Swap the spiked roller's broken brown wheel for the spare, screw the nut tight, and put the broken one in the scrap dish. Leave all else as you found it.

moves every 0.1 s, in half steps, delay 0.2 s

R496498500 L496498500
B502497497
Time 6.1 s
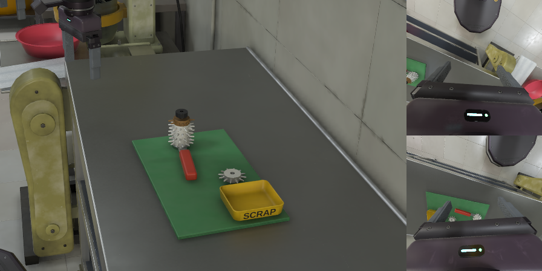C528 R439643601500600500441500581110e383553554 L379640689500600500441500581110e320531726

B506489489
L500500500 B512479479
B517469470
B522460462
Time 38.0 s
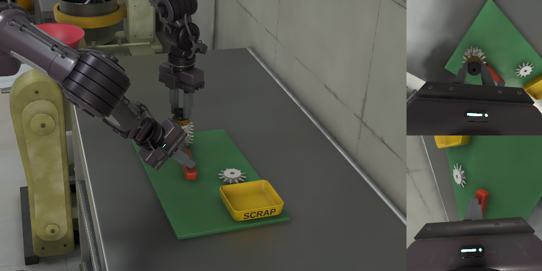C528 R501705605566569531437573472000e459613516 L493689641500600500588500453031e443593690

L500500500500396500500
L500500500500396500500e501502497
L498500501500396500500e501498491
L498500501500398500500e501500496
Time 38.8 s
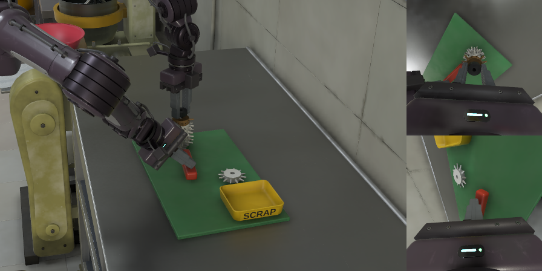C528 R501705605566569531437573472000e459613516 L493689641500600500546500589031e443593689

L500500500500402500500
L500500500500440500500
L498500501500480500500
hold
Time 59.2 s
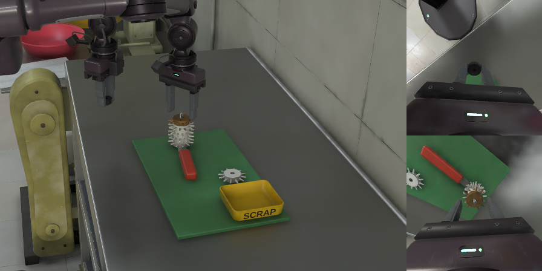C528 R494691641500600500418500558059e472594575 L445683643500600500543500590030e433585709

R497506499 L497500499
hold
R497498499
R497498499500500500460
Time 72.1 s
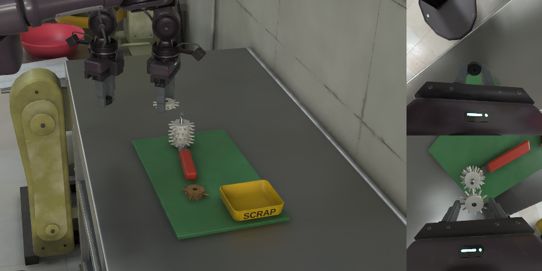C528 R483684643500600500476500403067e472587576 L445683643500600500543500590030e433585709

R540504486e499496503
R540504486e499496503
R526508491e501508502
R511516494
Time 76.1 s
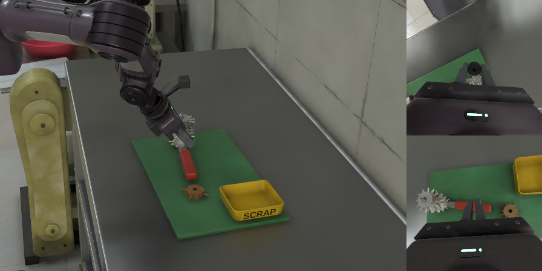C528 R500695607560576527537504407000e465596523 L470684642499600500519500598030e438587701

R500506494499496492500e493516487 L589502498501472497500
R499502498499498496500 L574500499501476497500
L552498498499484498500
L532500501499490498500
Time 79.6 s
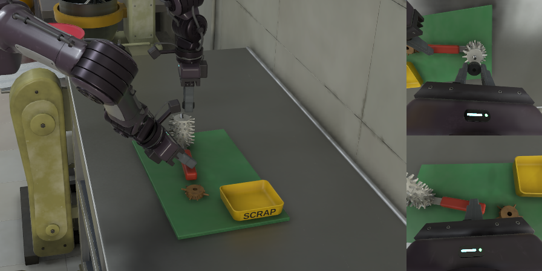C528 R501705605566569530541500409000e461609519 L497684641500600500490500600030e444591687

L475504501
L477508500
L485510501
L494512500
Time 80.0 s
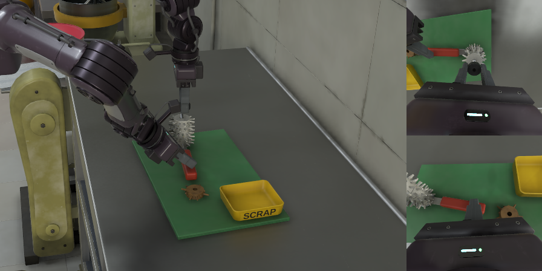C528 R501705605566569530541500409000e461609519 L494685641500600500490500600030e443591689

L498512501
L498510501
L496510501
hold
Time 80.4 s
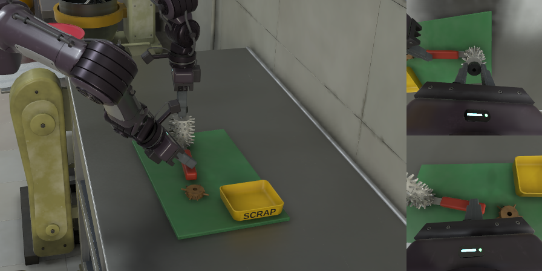C528 R501705605566569530541500409000e461609519 L493688641500600500490500600030e443593690

hold
L499500503
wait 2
R494518496 L499500503500542500500e501486491
R494520496 L499500503500586500500
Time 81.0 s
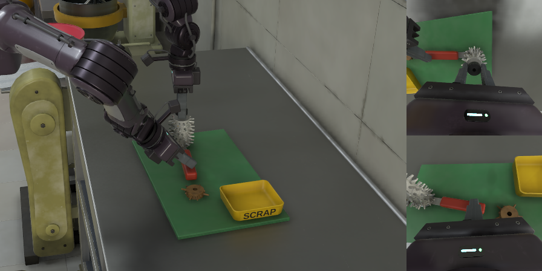C528 R501705605566569530541500409000e461609519 L493689641500600500490500600030e443593689

R494524496e496520501 L499500503500600500500
R496526495e495518498 L499500503500602500500
Re498512501 L499500503500602500500
L499500503500600500500
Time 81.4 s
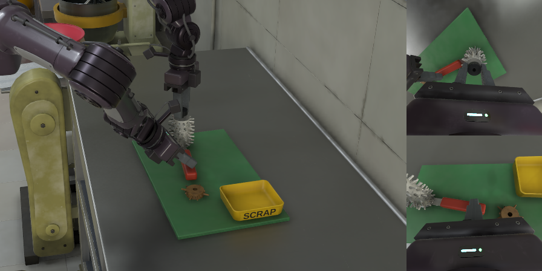C528 R502705605567568530541500409000e460611518 L493689641500600500557500582030e443587687

L499500503500600500500e499470479
L499500503500602500500
L499500503500602500500e500488487
L499500503500602500500e501502497
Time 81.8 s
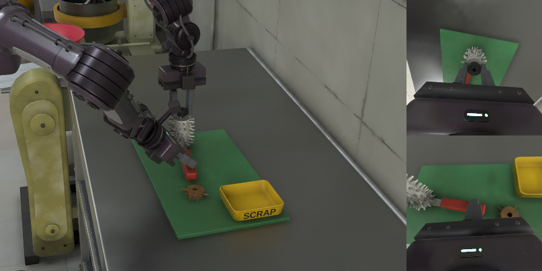C528 R502705605567568531541500409000e460611518 L493689641500600500600500509030e443581683

L499500503500600500500e502506499
L499500503500600500500e501502497
L499500503500602500500e499498498
L499500503500602500500e501500496
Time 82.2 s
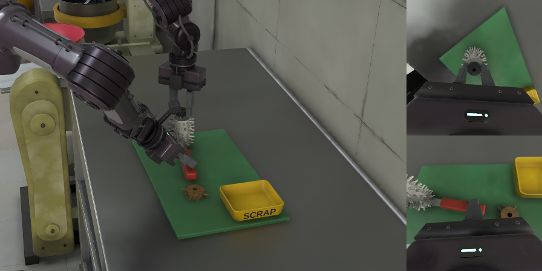C528 R502705605567568531541500409000e460611518 L493689641500600500584500445030e443581683

L499500503500600500500e499498498
L499500503500600500500e501502497
L499500503500600500500e502506499
L499500503500602500500e501504502
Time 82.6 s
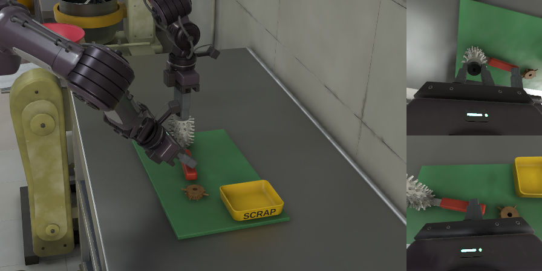C528 R502705605567568530541500409000e460611518 L493689641500600500522500402030e443580682

L499500503500602500500e499498498
L499500503500600500500e499498498
L499500503500600500500e501504502
L499500503500602500500e501504502
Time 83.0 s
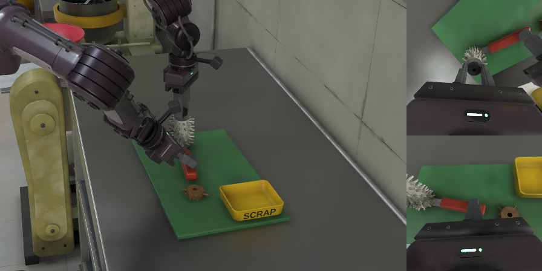C528 R502705605567568531541500409000e460611518 L493689641500600500447500415030e443580682

L499500503500602500500e500502500
L499500503500600500500e499498498
L499500503500600500500e500500500
L499500503500602500500e501500497
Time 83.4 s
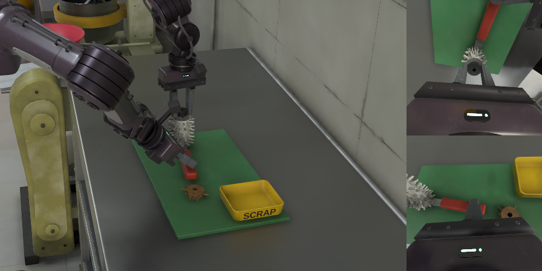C528 R502705605567568531541500409000e460611518 L493689641500600500403500476030e443580682

L499500503500602500500e501498496
L499500503500594500500
L499500503500558500500
hold
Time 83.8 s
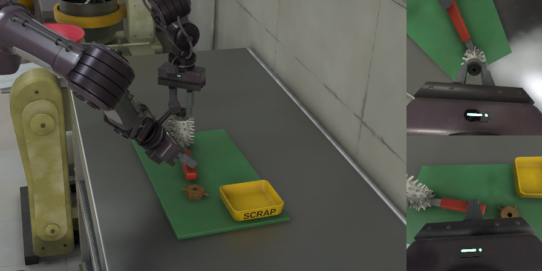C528 R502705605567568531541500409000e460611518 L493689641500600500413500549030e443579681

hold
hold
hold
L499500503500500500510
L499500503500500500509
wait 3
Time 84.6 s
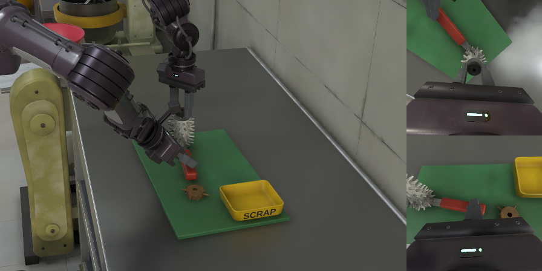C528 R502705605567568531541500409000e460611518 L493689641500600500418500557030e443578681

hold
L499500498500476500500
L499500498500434500500
L501500502500406500500
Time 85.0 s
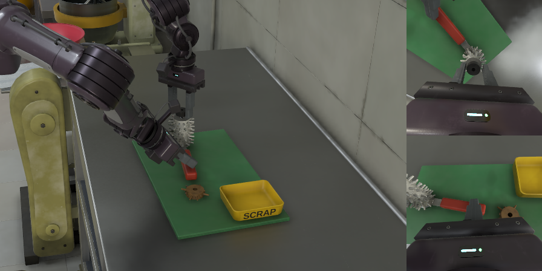C528 R502705605567568530541500409000e460611518 L493689641500600500414500550039e443579681

L501500502500396500500
L501500502500396500500
L501500502500396500500
L498500501500398500500
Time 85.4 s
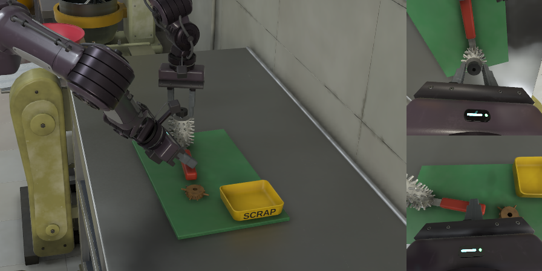C528 R502705605567568530541500409000e460611518 L493689641500600500401500487039e443585685

L498500501500396500500
L500500500500396500500
L500500500500398500500
L498500501500398500500e499508504
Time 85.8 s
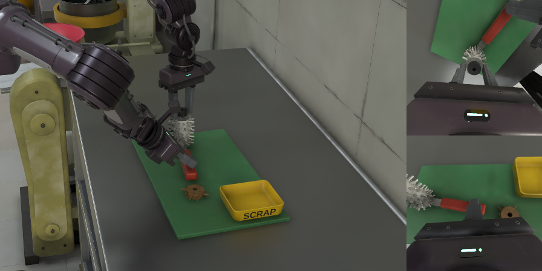C528 R502705605567568530541500409000e460611518 L493689641500600500440500420039e444592688

L498500501500396500500e500496500
R491526493 L500498500500396500500e500502500
L500500500500396500500e501500497
L499500503500396500500
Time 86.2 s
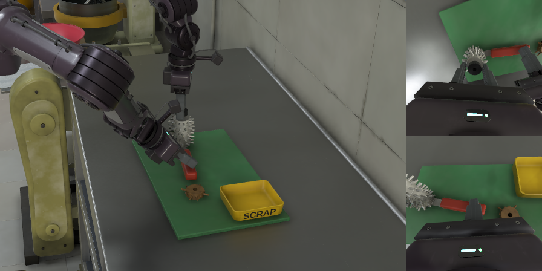C528 R502705605567568530541500409000e460611518 L493689641500600500514500401039e443593689

L501500502500396500500e501500496
L499502503500396500500e501496491
L500498500500398500500e501502496
L500498500500396500500e501498496
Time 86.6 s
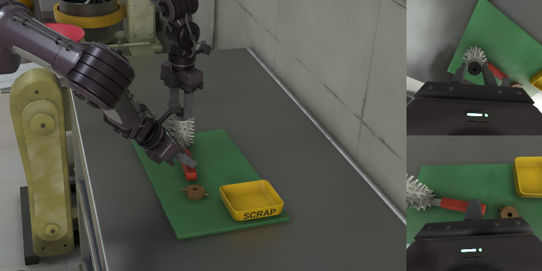C528 R502705606567568531541500409000e460611518 L493689641500600500581500441039e443593689

L498500501500396500500
L500500500500396500500e501502497
L499502503500396500500e501496497
L500498500500396500500e501500497
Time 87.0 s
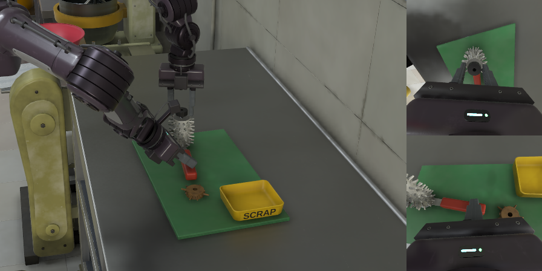C528 R502705605567568531541500409000e460611518 L493689641500600500599500516039e443593689

L498500501498396501500e500500500
L501500502500420500500
L501500502500462500500
hold
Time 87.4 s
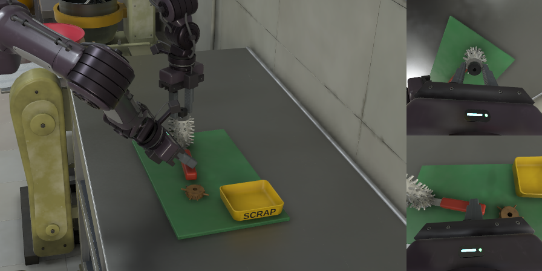C528 R502705605567568530541500409000e460611518 L493689641500600500560500580039e443593689

hold
L498500501500500500461
hold
hold
L500500500
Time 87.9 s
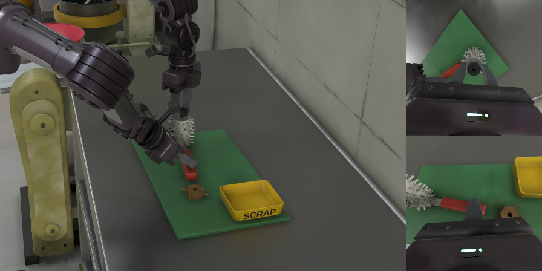C528 R502705605567568530541500409000e460611518 L493689641500600500551500586039e443594689

hold
hold
L500500500500524500500e501486491
L500500500500564500500
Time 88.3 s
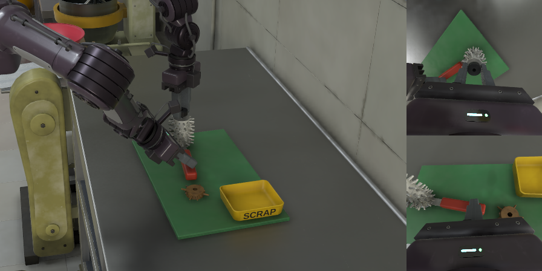C528 R502705605567568530541500409000e460611518 L493689641500600500552500586030e443594689

L500500500500592500500
L500500500500600500500
L500500500500600500500
L500500500500600500500e501468478
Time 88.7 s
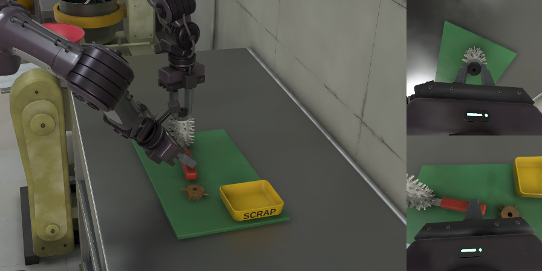C528 R502705605567568530541500409000e460611518 L493689641500600500595500532030e443589687

L498500501500600500500
L498500501502600499500
L498500501502600499500
L498500501500600500500e500490489
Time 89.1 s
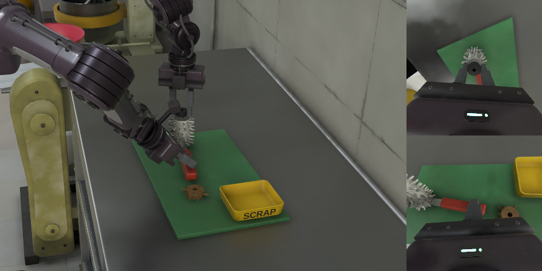C528 R502705605567568530541500409000e460611518 L493689641500600500594500466030e443582684

L498500501500600500500e501502497
L498500501500602500500e502508499
L498500501500600500500
L498500501500600500500e501498496
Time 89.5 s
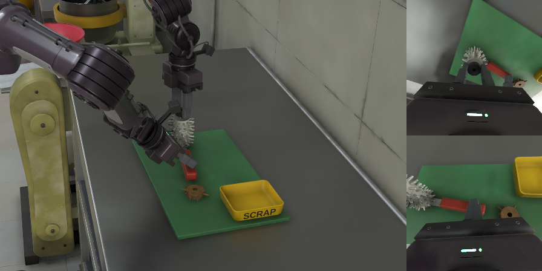C528 R502705605567568531541500409000e460611518 L493689641500600500543500410030e443581683

L496500501500600500500e501508504
L499500503500600500500e502506499
L499500503500600500500e501502497
L499500503500600500500e500502500
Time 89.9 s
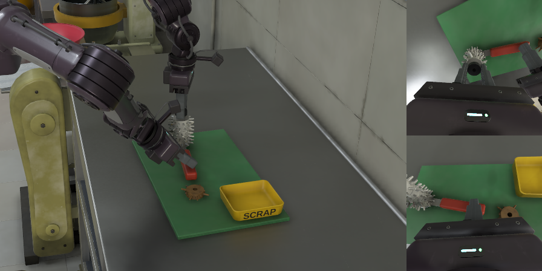C528 R502705605567568530541500409000e460611518 L493689641500600500460500408030e443580682

L499500503500600500500e501504502
L499500503500600500500e501504502
L499500504500600500500e500500500
L499500504500602500500e500502500
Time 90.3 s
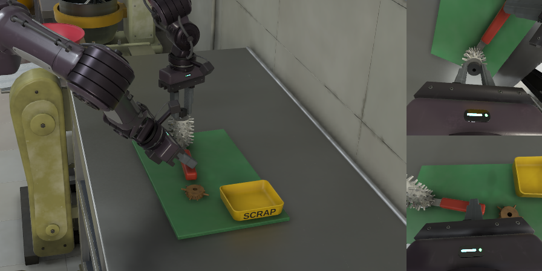C528 R502705605567568530541500409000e460611518 L493689641500600500412500453030e443581682

L499500504500602500500e499498498
L499500504500600500500e499494496
L501500504500600500500
L501500504500600500500
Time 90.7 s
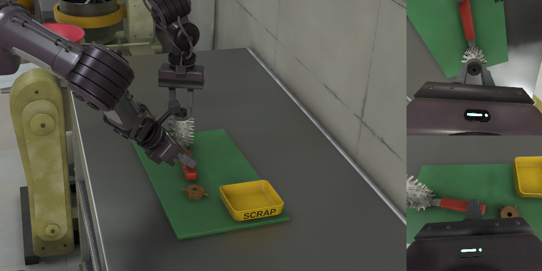C528 R502705605567568531541500409000e460611518 L493689641500600500404500528030e443580682

L501500504499576498500
L501500504500536500500
L501500504500510500500
hold
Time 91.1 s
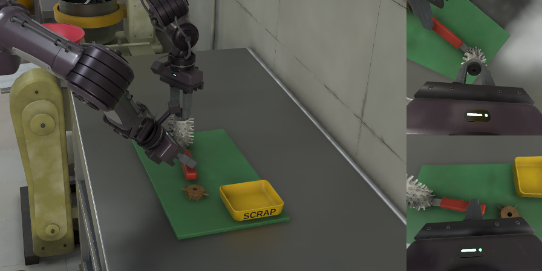C528 R502705605567568531541500409000e460611518 L493689641499600500432500573030e442576679

hold
hold
L501500504500498500510
L501500504500498500509
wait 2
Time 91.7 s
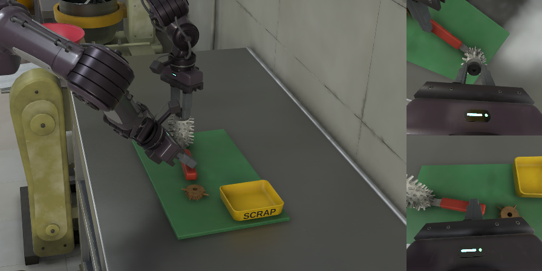C528 R502705605567568531541500409000e460611518 L493689641499600500433500574034e442576679

L500500500499474498500
L500500500499432498500
L498500501500402500500
L501500502500392500500
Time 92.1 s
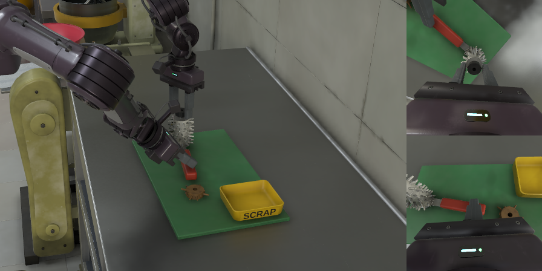C528 R502705605567568531541500409000e460611518 L493689641500600500417501556039e443578681

L501500502500392500500
L500500500500394500500
L500500500500394500500
L498500501500392500500
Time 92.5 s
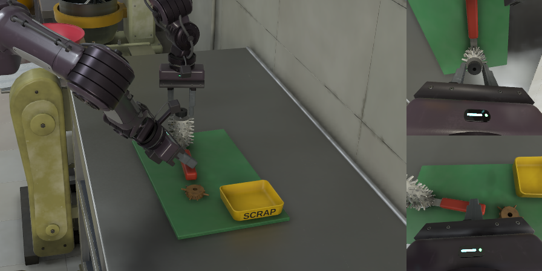C528 R502705605567568530541500409000e460611518 L493689641500600500403500477039e443584685

L498502501500392500500
L501502502500392500500
L500500500500392500500
L500500500500394500500e501512502
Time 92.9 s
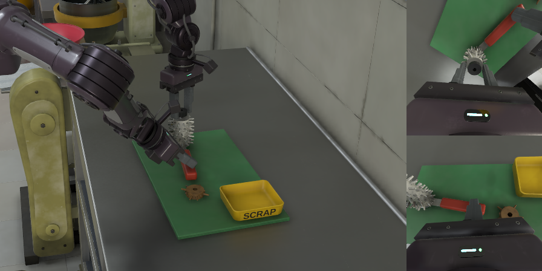C528 R502705605567568530541500409000e460611518 L493689641500600500451500413039e444592688

L501500502500394500500e501498497
L498498501500392500500e501498496
L498500501500392500500e501502496
L499500503500392500500e500502500
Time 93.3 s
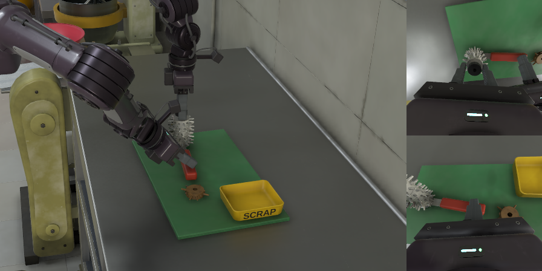C528 R502705605567568530541500409000e460611518 L493689641500600500531500405039e444593689

L501500502500392500500e500500500
L500500500500392500500e501502497
L500500500500392500500e501502497
L500500500500394500500e501500497
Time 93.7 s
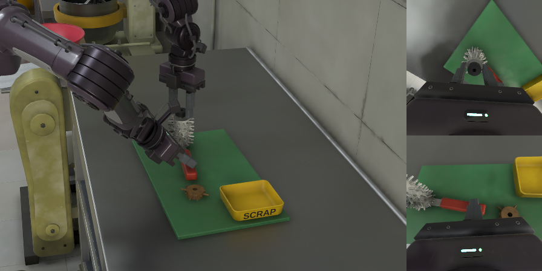C528 R502705605567568530541500409000e460611518 L493689641500600500591500458039e444593689

L498502501500394500500e500504500
L498500501500392500500e500500500
L501500502500392500500e501496496
L501498502500392500500e501500497
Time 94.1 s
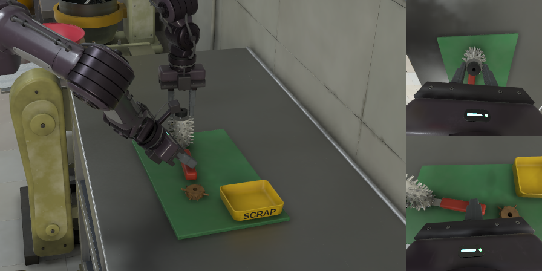C528 R502705605567568531541500409000e460611518 L493689641500600500593500538039e443593689

L500500500500416500500
L500500500500460500500e501502497
L498502501
hold
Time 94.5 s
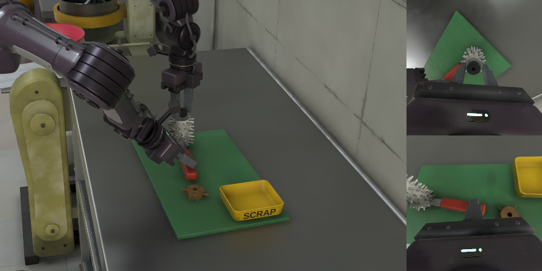C528 R502705605567568530541500409000e460611518 L493689641500600500556500583039e444593689

L499500503500500500461
hold
L500500500
L500500500
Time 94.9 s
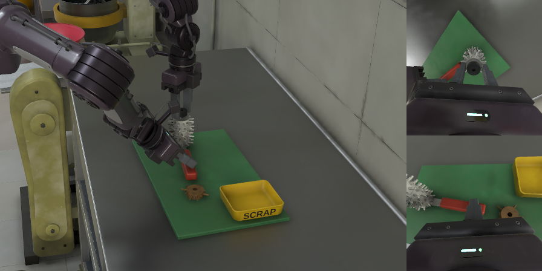C528 R502705605567568530541500409000e460611518 L493689641500600500556500583039e443593689

hold
hold
L501500502500524500500
L501500502500564500500
L501500502500592500500
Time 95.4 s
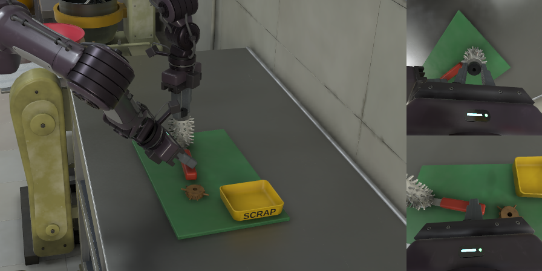C528 R502705605567568530541500409000e460611518 L493689641500600500558500582031e444593689

L501500502500600500500e501472485
L501500502500600500500
L501500502500600500500
L501500502500600500500e500472481
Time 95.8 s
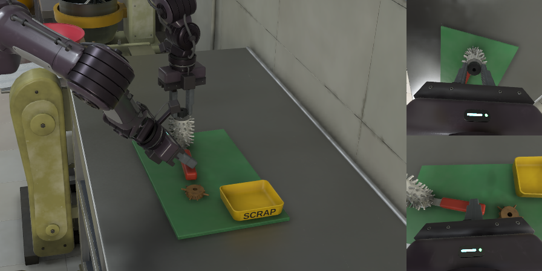C528 R502705605567568530541500409000e460611518 L493689641500600500596500527031e444587686

L499500503500600500500
L499500503502600499500
L499500503502600499500e500486487
L499500503500600500500e501498496
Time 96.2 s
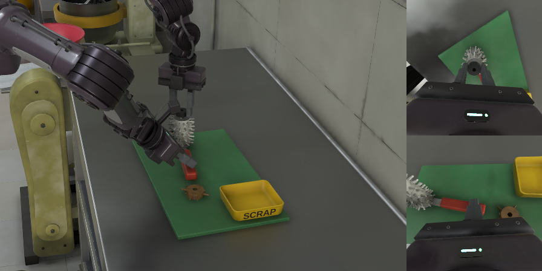C528 R502705605567568531541500409000e460611518 L493689641500600500588500452031e443581683

L499500503500600500500e501500496
L499500503502600499500e501500496
L499500503502600499500e501502497
L499500503500600500500e502504499
